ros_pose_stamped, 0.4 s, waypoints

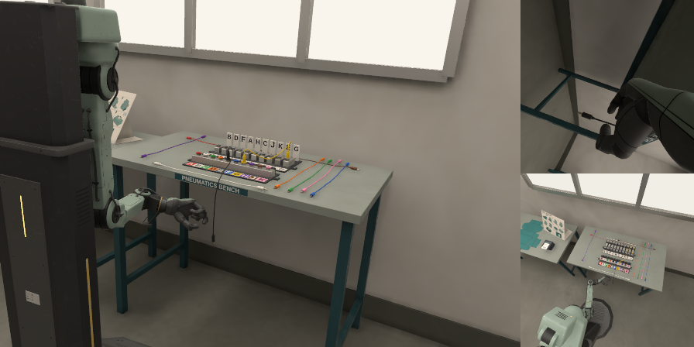R 490 -144 680, -18 -92 -35, 98 -21 5, 14, tips 22 33 129, 23 80 130, 8 53 89, -13 48 80. Base. Camera -867 -839 1400, 90 31 -31, 35 -94 7
pose: {position: {x: 0.4900, y: -0.1439, z: 0.6796}, orientation: {x: 0.648, y: 0.505, z: -0.432, w: 0.372}}
gripper: {position: 0.0143}
thumb: {thumb_x: 0.0223, thumb_y: 0.0328, thumb_z: 0.1286}
index: {index_x: 0.0233, index_y: 0.0799, index_z: 0.1301}
middle: {middle_x: 0.0078, middle_y: 0.0527, middle_z: 0.0895}
ring: {ring_x: -0.0134, ring_y: 0.0483, ring_z: 0.0796}
base: {forward: 0.0000, left: 0.0000, turn_left: 0.000}

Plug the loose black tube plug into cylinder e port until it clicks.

pose: {position: {x: 0.5089, y: -0.1488, z: 0.6706}, orientation: {x: 0.653, y: 0.507, z: -0.424, w: 0.369}}
thumb: {thumb_x: 0.0223, thumb_y: 0.0327, thumb_z: 0.1286}
index: {index_x: 0.0233, index_y: 0.0799, index_z: 0.1300}
middle: {middle_x: 0.0078, middle_y: 0.0519, middle_z: 0.0896}
ring: {ring_x: -0.0135, ring_y: 0.0482, ring_z: 0.0789}
base: {forward: -0.0001, left: 0.0000, turn_left: 0.000}
